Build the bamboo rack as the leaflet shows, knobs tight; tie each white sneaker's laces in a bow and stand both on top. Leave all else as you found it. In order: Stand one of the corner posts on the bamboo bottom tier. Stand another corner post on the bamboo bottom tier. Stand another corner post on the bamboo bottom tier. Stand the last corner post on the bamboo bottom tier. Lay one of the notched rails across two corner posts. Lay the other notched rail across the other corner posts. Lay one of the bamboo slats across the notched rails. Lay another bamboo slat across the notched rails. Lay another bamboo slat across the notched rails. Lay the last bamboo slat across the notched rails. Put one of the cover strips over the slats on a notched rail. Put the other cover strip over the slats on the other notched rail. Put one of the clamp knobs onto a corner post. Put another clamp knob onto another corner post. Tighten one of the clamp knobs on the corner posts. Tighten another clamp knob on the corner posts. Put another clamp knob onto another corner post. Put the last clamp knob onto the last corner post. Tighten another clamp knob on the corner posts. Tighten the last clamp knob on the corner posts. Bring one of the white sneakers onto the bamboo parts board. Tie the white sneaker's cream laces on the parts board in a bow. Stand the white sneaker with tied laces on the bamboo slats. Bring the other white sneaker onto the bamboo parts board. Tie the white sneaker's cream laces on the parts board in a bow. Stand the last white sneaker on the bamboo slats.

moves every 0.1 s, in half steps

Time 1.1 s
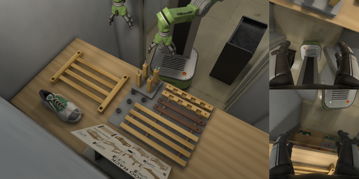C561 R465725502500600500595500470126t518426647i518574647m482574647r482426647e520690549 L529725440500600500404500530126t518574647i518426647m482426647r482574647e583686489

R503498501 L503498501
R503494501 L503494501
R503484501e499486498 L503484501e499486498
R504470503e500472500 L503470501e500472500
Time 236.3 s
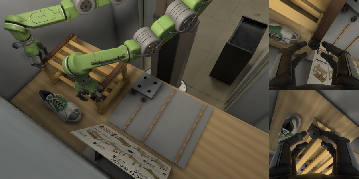C561 R365703411500600500487500599041t518472647i518528647m482528647r482472647e431643451 L440703355500600500600500501041t519528647i518472646m482472647r482528646e506653393

R496498518500382500500e494500505 L519498506501382502500e510516502
R496498513500406500500 L517500507500392500500
R499496507500452500500 L514498506500412500500
R501496502500484500500 L510496506500440500500
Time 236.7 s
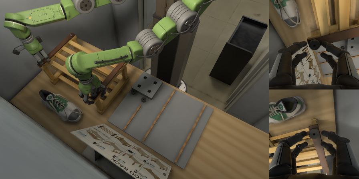C561 R364703413500600500430500572041t518472647i518528647m482528647r482472647e431642452 L442703356500600500571500570041t519528647i518472646m482472647r482528646e508657394

L507498505500472500500
hold
R505498502
hold
L504498500
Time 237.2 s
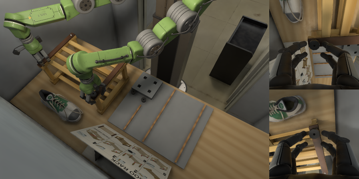C561 R364703413501600500429500571041t518472647i518528647m482528647r482472647e431642452 L443703356500600500562500578041t519528647i518472646m482472647r482528646e508657394

hold
hold
R504496500
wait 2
R505498502
hold
Rt500504500i500496500m500497500r500503500 Lt500496500i500502500m500503500r500498500
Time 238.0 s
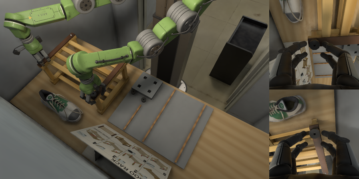C561 R364703413501600500429500571041t518472647i518528647m482528647r482472647e431642452 L443703356500600500562500578041t519528647i518472646m482472647r482528646e508657394

Rt500506500i500494500m500495500r500505500 Lt500494500i500508500m500505500r500495500
Rt500506500m500495500r500505500 Lt500494500i500510500m500505500
Rt500506500i500494500m500495500r500505500 Lt500494500i500505500m500505500r500496500
Rt500505500i500494500m500495500r500505500 Lt500495500i500504500m500505500r500496500
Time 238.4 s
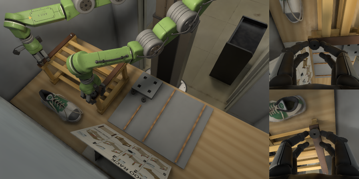C561 R364703413501600500429500571028t518479647i518523647m482522647r482477647e431642452 L443703356500600500562500578026t519522647i518480647m482477647r482523646e508657394

Rt500504499i500495499m500496499r500504499 Lt500499499i500501500m500505500r500496500
Rt500508496i500487495m500489496r500511496 Lt500494498i500506498m500506498r500495499
Rt500512495i500482493m500485494r500515494 Lt500485494i500520492m500518493r500483493
R504496500500506500500t500510496i500484494m500489496r500511496 L503498501500504500500t500477490i500530486m500526487r500473487
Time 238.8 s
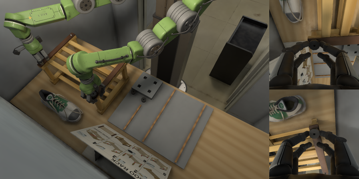C561 R364703413501600500429500571023t518481646i518520647m482512643r482488643e431642452 L443703356500600500562500578023t519520647i518481646m482486644r482515645e508657394

R507496496498528501500t500510496i500484494r500506498 L502498499500526500500t500480491i500528487m500520490r500479490
R508496494499554503500i500485495m500499500r500501500 L498496496500554500500t500482493i500525490m500508497r500492497
R510496488501584502500t500508497i500487495m500502501r500498501 L495496494500584500500t500485495i500521492m500504499r500496499
R511496486500606500500t500507497i500488496m500503501r500497501 L490496494500606500500t499487496i500518494m500502500r500498500
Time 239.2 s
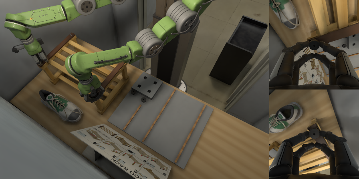C561 R365703412500600500460500592023t518481646i518520647m482508642r482492642e432645451 L442703355500600500586500551022t519519646i518481646m482495641r482507641e507655394

R505496484500614500500i500489496m500503501r500497501 L487498497500616500500t499488496i500516494m500500501r500500501
R502496483500618500500t501506498i500490497m500503501r500497501 L489498501500618500500t500490497i500513496m500498501r500502501
R499496485500618500500t501508497i500488495m500499500r500501500 L489498506500618500500t500492498i500510497m500495502r500505502
R495496487498618501500t500510497i500485495m500496499r500503499 L488498508500618500500t500494498i500508498m500493502r500506502
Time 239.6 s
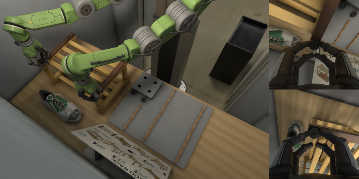C561 R365703408501600500542499591024t519481646i518520646m482510643r482490643e430647449 L438703355500600500595500469023t519520647i518481646m482492643r482509643e505651393

R492496488501618502500t500511496i500484494m500496498r500504498 L489498510500616500500t500495498i500506498m500493502r500507502
R490496489501618502500t500513496i500483494m500495498r500505498 L493498513500616500500t500495499i500505499m500494502r500506502
R489496492500616500500t500512497i500484495m500498500r500503500 L497498515500616500500i500506498m500497501r500503501
R487496497500616500500t500511497i500485495m500499500r500501500 L499498516500618500500t500491497i500510497m500503499r500497499
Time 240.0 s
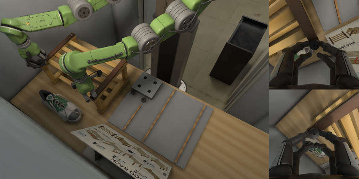C561 R362703406500600500593500538023t518481646i518520646m482507642r482493642e427648447 L436703357500600500549500413024t519520647i518480647m482485645r482516645e504649395

R488496502500618500500t500509497i500486496m500501501r500499501 L505498518502618499500i500511497
R488496506501618502500t500507498i500490497m500504502r500496502 L507498519502618499500t499492497i500510497m500503499r500497499
R489498510501618502500t500505498i500492497m500506502r500494502e492496497 L509498518500618500500t499493498i500509497m500501500r500500501e504504507
R490498512500618500500t500504499i500493498m500507502r500493502e488496504 L513498516500616500500t499494498i500508497m500499500r500502500
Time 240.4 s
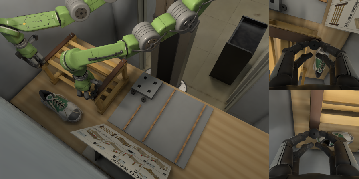C561 R358703406500600500584500446024t518481647i518521647m482510644r482490644e424648446 L436703361500600500456500410023t519519647i518480647m482488644r482513644e505649397

R494496514498618501500t500504499i500495499m500506502r500494502 L516498514500616500500i500508498m500498501r500502501
R496496518500618500500t500504499i500496499 L517498511500618500500t500495498i500507498m500497501r500502500
R501498520500616500500t500505498i500494498m500501500r500499500 L517498507500618500500
R503498519500618500500 L520498503499618498500m500499500
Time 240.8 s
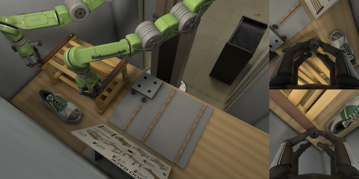C561 R356703410500600500514500401024t518481647i518521647m482516645r482484646e423650448 L439703363499600500403499474024t518520647i518480647m482486645r482515645e508649398

R507498519500618500500 L521498501499616498500t500493498i500510497m500502499r500498499
R512498519500618500500t501507498i500491497m500497499r500503499 L521498498502618499500t500491497i500512496m500505498r500496499
R515498517500616500500t501509497i500487496m500494498r500506498 L520498494502616499500i500513495m500505498r500495498
R516496514500616500500t500510497i500486495m500493498r500507498 L516498492500616500500
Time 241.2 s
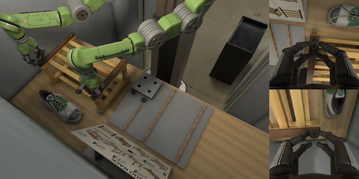C561 R357703413500600500435500424024t518481647i518521647m482513644r482487644e424655450 L442703362500600500417500556023t519519647i518480647m482489643r482512644e511648399

R519498510500616500500t500509497m500496498r500504498 L512498489500614500500i500512496m500501500r500499500
R520498508500608500500t500508498i500488496m500499500r500501500 L512498489500604500500t500492498i500511497m500499501r500501501
R513496504500570500500t500506498i500491497m500503501r500497501 L508498494500566500500t500493498i500510497m500498501r500502501
Rt500505498i500493498m500505502r500495502 Li500509497m500498501r500502501
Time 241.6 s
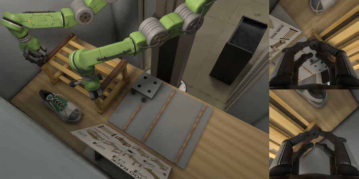C561 R360703415500600500401500486023t518481647i518521647m482509643r482490643e427659451 L444703360500600500472500596023t519519647i518480647m482490644r482512644e512645398

Rt500504499i500494498m500506502r500494502 L504498500500504500500t500494498i500508498m500497501r500503501
Ri500495499m500505502r500495502 Lt500495498i500507498m500496501r500504501
R505498502500500500500i500493498m500502500r500498500 Lt500496499i500506498m500496501r500504501
R505498502i500494499m500499500r500501500 Lt500497499i500505499m500498501r500502501
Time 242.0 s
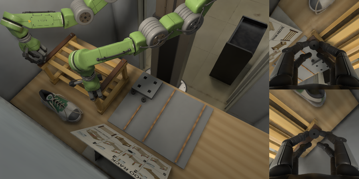C561 R360703415500600500401500487024t518481647i518521647m482515645r482485645e426658451 L444703360500600500473500596024t519520647i518480647m482485645r482516645e512645398

Rt500501499i500498499 Lt500499500i500502500m500501500r500499500
Rt500499500i500501500m500499500r500501500 Lt500501500i500499500
Rt500498500m500501500r500499500 Li500499500m500501499r500499499
Rt500498500i500502500m500503500r500497500 Lt500502500i500498500m500499500r500501500
Rt500497500i500502500m500504500r500496500 Lt500502500i500498500m500497500r500503500
Rt500495500i500505500m500508501r500492501 Lt500505500i500495500m500492501r500507501
Rt500494500i500506500m500510501r500490501 Lt500506499i500494499m500489501r500510501
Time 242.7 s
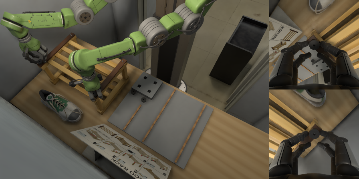C561 R360703415500600500401500487032t518476647i518524647m482518645r482482645e426659451 L444703360500600500473500596031t519524647i518476647m482483645r482518645e512645398

Ri500504500m500509501r500491501 Lm500490501r500509501
Rm500506501 Lm500493501r500507501
Rr500497501 Li500499500m500496501
hold
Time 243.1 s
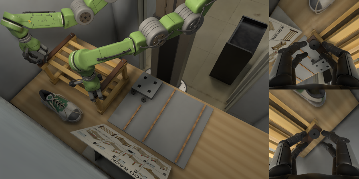C561 R360703415500600500401500487040t518472647i518528647m482527646r482473646e426659451 L444703360500600500473500596040t519528646i518472646m482474646r482527646e512645398

R503496501500496500500m500501500r500499500 L504498503500496500500
R500496500500472500500 L503498505500472500500m500499500
R495496498500444500500 L499498507500444500500
R491498496500416500500 L497498511498416501500
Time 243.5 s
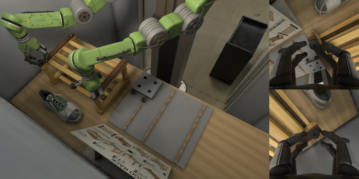C561 R359703414501600500408501460040t518472647i518528647m482528646r482473646e426657451 L443703361500600500448500585041t519528646i518472646m482472647r482527646e512645398

R489496492500396500500 L493498513498396501500t499500500
R490496489499386503500 L492500511500386500500
R494496488499384503500 L489498510501384502500
R499496485500382500500 L488498506499382503500
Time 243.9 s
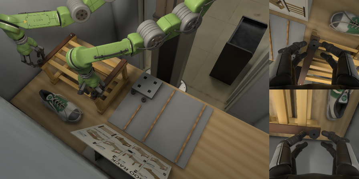C561 R356703412500600500467500406040t518472647i518528647m482528646r482472646e424653449 L440703363500600500402500519041t518528646i518472646m482472647r482527646e510649399

R501496484500382500500 L488498502500382500500
R505498484500384500500 L489498497500384500500
R508498485498384501500 L488498495498384501500
R512496485498382501500 L490498494498382501500
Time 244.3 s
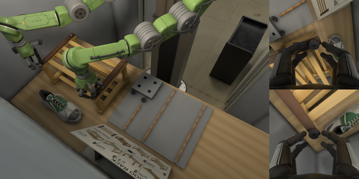C561 R357703408500600500550500413040t518472647i518528647m482528646r482472646e423650447 L437703362500600500421500438041t518528646i518472646m482472647r482527646e506650398

R514496488500384500500 L493498490499382503500
R518498491500384500500 L498498488499384503500
R521498493500382500500 L500498487501384502500
R523496497500382500500 L502498486501382502500
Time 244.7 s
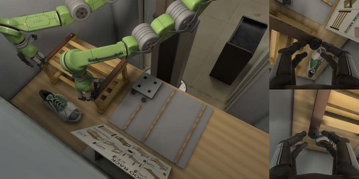C561 R360703406501600500598500481040t518472647i518528647m482528646r482472646e425649446 L436703359500600500495500400041t518528646i518472646m482472647r482527646e504650396

R523498501500384500500 L504498487498382501500
R521498505500384500500 L509498486498382501500
R520498508500382500500 L511496487500384500500
R517496511498382501500 L514496488501384502500
